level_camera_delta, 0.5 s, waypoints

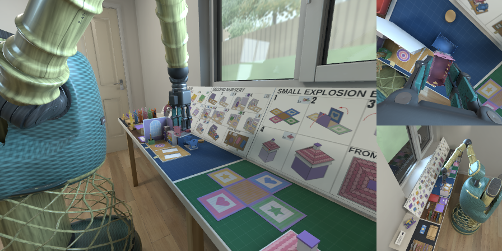R -37 184 745, 1 100 1, 74 0 -67, 39. Camera 304, -1 24 97, 100 5 0

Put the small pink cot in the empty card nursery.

R441541500500561500496
